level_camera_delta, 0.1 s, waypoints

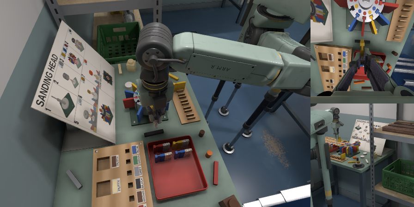R -2 443 291, 0 100 0, 95 0 30, 7. Base. Camera 1392, 0 79 61, 100 0 0

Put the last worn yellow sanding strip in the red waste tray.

R551508451500423499493 B500500500
